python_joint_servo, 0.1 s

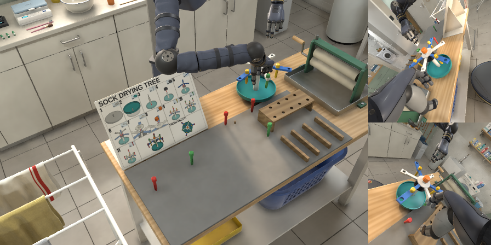R joints 28 54 -40 104 88 -67 -53, 447 -218 1072, 0 1 -100, 15 99 2, 52, tips 15 13 124, 24 80 125, 6 81 125, -10 40 63, -22 40 58. L joints 21 49 -38 115 74 -66 -38, 405 159 1061, 0 0 -100, -20 98 0, 35, tips 15 -22 124, 23 -72 125, 6 -72 125, -10 -40 66, -21 -39 60. Torso joints 936. Base. Camera 685 -1386 1984, -32 63 -71, 91 41 -5
right.servo_j([0.490, 0.950, -0.690, 1.819, 1.536, -1.173, -0.929])
right.gripper.move(0.052)
right.move_thumb(0.015, 0.013, 0.124)
right.move_index(0.024, 0.080, 0.125)
right.move_middle(0.006, 0.081, 0.125)
right.move_ring(-0.010, 0.040, 0.063)
right.move_little(-0.022, 0.040, 0.058)
left.servo_j([0.368, 0.864, -0.671, 2.012, 1.287, -1.158, -0.665])
left.gripper.move(0.035)
left.move_thumb(0.015, -0.022, 0.124)
left.move_index(0.023, -0.072, 0.125)
left.move_middle(0.006, -0.072, 0.125)
left.move_ring(-0.010, -0.040, 0.066)
left.move_little(-0.021, -0.039, 0.060)
torso.move(0.936)
base.move(0.000, 0.000, 0.000)

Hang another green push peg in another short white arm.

right.servo_j([0.389, 1.106, -0.621, 1.816, 1.684, -1.151, -1.088])
right.move_thumb(0.015, 0.014, 0.124)
right.move_index(0.024, 0.079, 0.125)
right.move_ring(-0.010, 0.040, 0.065)
left.servo_j([0.367, 0.865, -0.670, 2.011, 1.288, -1.158, -0.667])
left.move_thumb(0.014, -0.021, 0.124)
